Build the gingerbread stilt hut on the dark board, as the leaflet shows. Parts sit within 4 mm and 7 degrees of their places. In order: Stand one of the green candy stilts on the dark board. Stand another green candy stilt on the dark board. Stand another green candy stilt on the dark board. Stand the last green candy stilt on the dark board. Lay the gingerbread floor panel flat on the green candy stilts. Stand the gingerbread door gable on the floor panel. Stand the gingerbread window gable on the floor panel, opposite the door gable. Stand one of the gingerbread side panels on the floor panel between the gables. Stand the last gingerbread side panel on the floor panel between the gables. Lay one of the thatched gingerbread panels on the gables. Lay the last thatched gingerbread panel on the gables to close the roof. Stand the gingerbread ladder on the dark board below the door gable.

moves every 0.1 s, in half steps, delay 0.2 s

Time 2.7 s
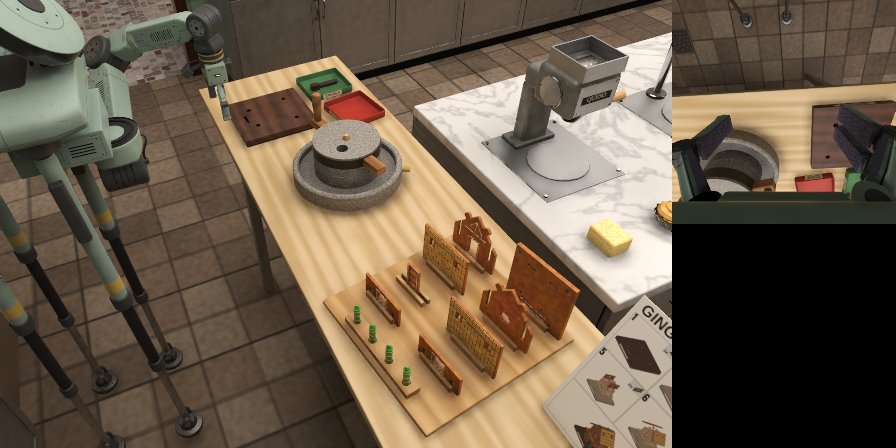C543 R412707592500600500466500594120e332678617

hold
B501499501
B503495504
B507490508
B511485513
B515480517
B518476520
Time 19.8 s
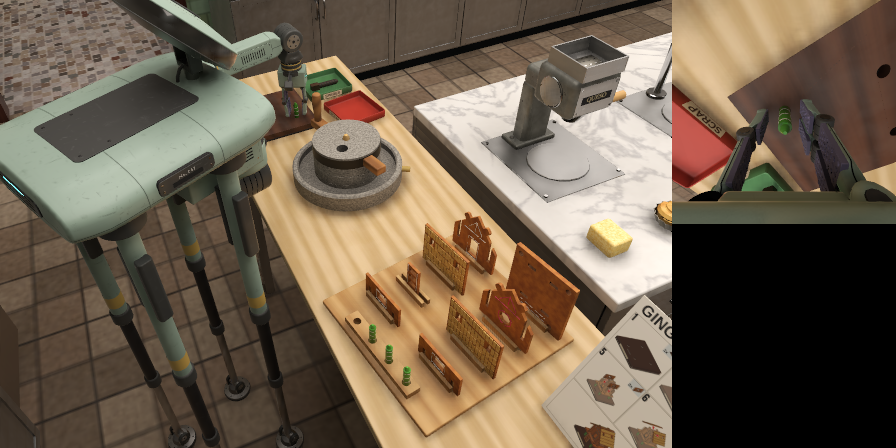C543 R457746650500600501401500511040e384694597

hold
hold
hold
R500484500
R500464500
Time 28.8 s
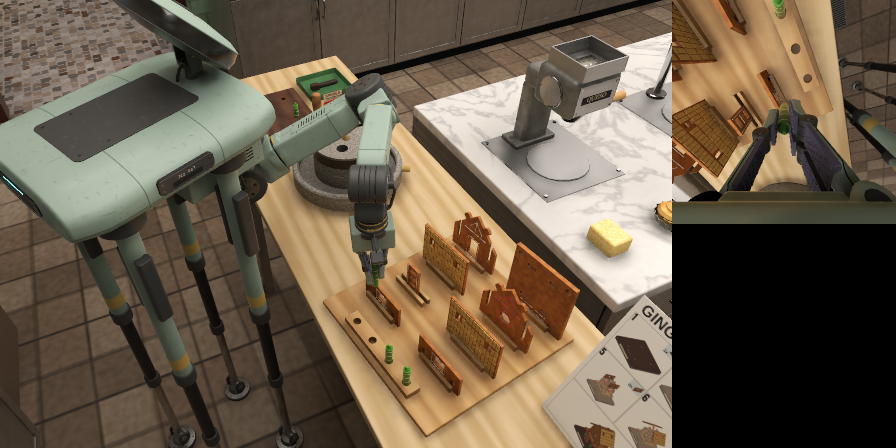C543 R510719452505600505401506492013e512671538

R488466606505492496500
R486468606505492496500
R481470606506492498500
R478472608506492498500e454516587
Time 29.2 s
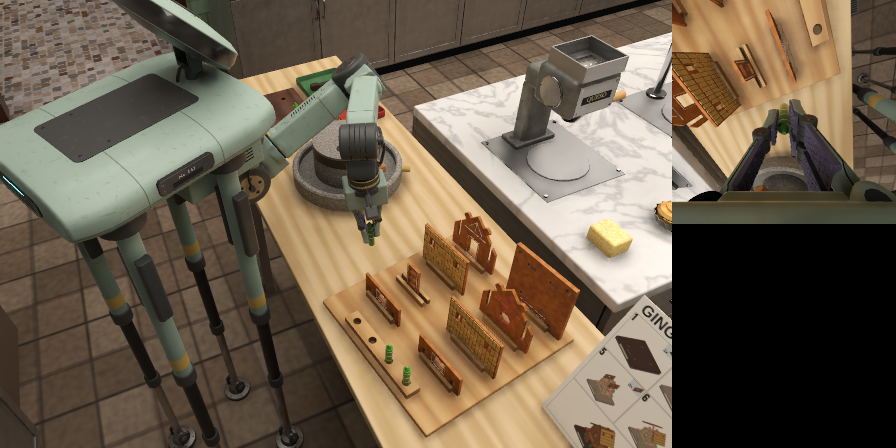C543 R509711474509599507401510486013e504668558

R476476608504492499500
R474478609504492499500
R471480608502494499500e415508589
R469482607502494499500e389496589
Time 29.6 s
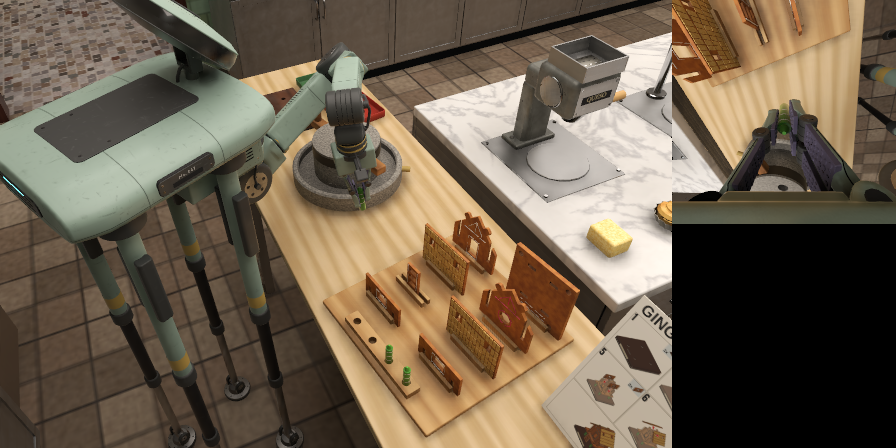C543 R504705496511599510403513481013e494671576

R465484608502492499500e378498582
R464486604502492499500e370504574
R462488605502494499500e351500563
R459492604500494500500e337504551
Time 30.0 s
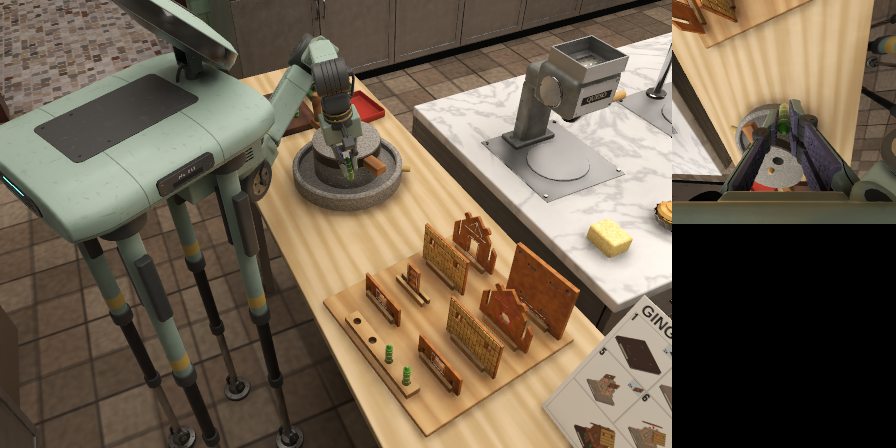C543 R497701518512599511404514476013e473673594

R455492606500494500500e330510537
R455494604500494500500e331514519
R454498602500494500500e338520503
R451498605498494501500e338520486
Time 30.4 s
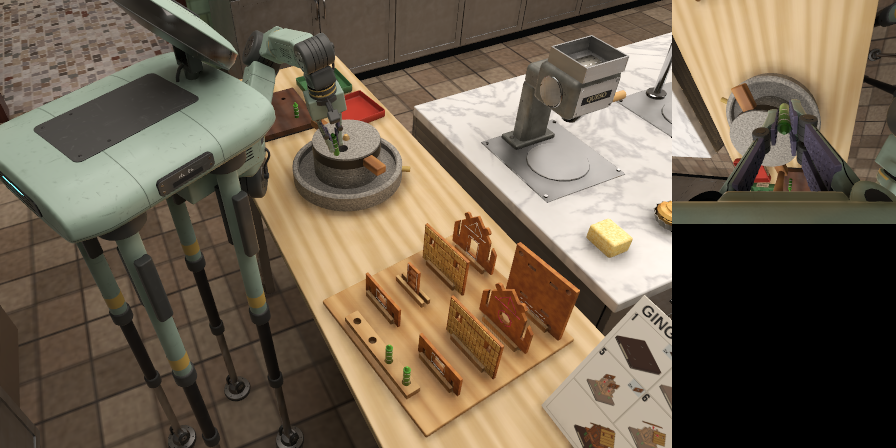C543 R489699540512599511405515472013e440674605

R449500601499494503500e350518473
R449504601499494503500e359516458
R448508598e373514449
R448508598498496501500e384508440
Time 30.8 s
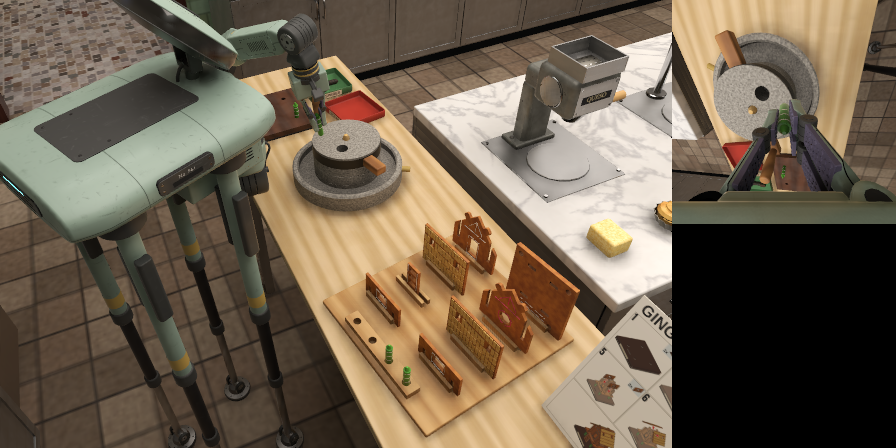C543 R478698562511599510406514468013e406679603

R445510597498494501500e398498431
R442514598499494503500e408492424
R441518596499496503500e425490428
R443520595499496503500e444488438
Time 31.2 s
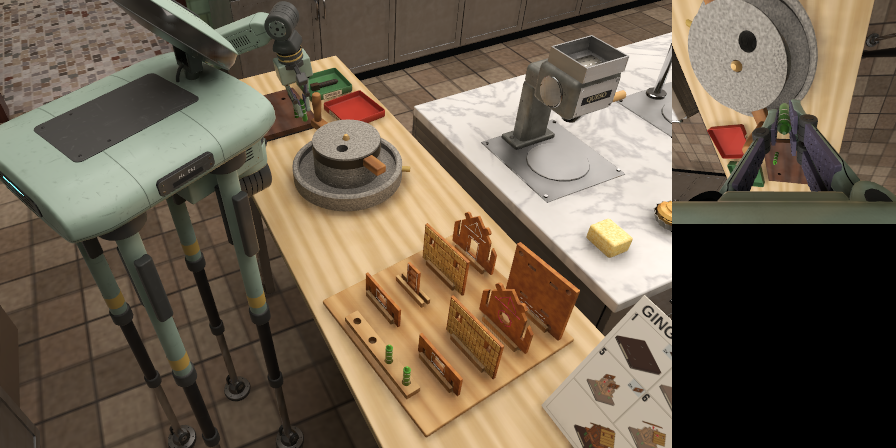C543 R467700582510599508407512465013e382681591

R442522594499496503500e458496452
R440526592497498503500e472510472
R441532590497498503500e480504476
R441536590498498505500e485504482
